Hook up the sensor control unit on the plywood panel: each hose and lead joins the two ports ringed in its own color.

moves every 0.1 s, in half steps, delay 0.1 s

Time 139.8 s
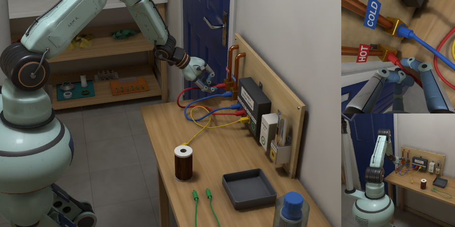C533 R531713626574567506433574496023t500526611i514508647m485509647e447597594

R494490499
R490482495502504499500
R486474490503510498500
R482472478503518498500
R478470464505530497500
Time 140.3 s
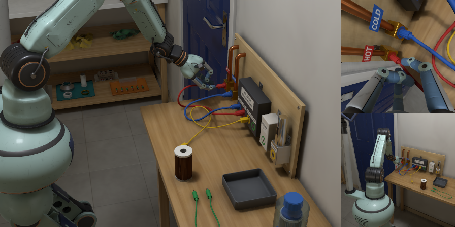C533 R529709625574567505433574499024t500526611i514508647m485509647e445594593

R475474449507542496500
R475480438507550496500
R474490432504556495500
R475494431504560495500
R477498434502558496500
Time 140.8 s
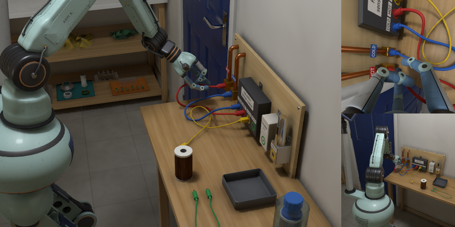C533 R523703610574564479442576528024t500526611i514508647m485509647e441589593

R480500437502556496500
R480500442502558496500
R481502443503558498500
R484502444503558498500
R484500444504560500500
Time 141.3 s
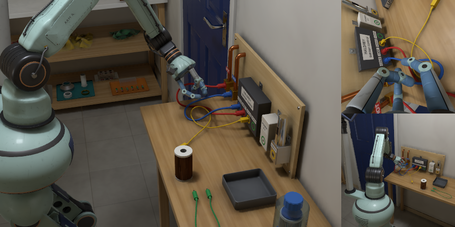C533 R516702593556563446467577555024t500526611i514508647m485509647e442592594

R484502444504562500500
R485502443506564501500
R485504443507564503500
R484506441508564505500
R484510441508564505500
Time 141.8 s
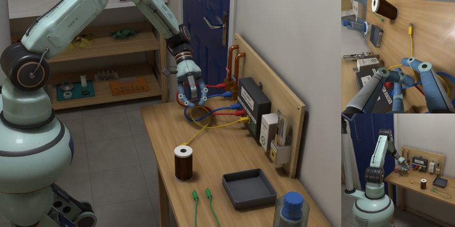C533 R511703577518566427504573568024t500526611i514508647m485509647e450598590

R487512442509564506500
R489520445508560509500
R491528451508552509500
R490540461505544508500
R494546471505534508500
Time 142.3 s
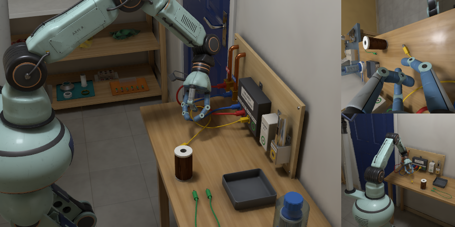C533 R506708562473571435537570562024t500526611i514508647m485509647e460607580

R497550483505522508500
R500546493501514506500
R501534497500508504500
R502522499
R500510500
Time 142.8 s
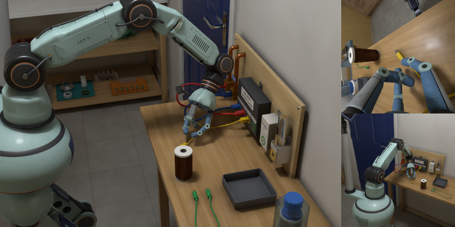C533 R505719558456571445544571555024t500526611i514508647m485509647e468619576

R498504501500500500500
R500500500
hold
hold
hold
R493508493
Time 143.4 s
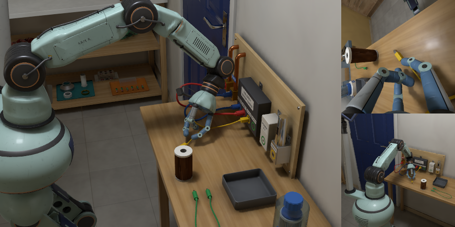C533 R505721558456571445544571555024t500526611i514508647m485509647e468620576

R489516486
R489524486
R491530489
R494526494
R499516498
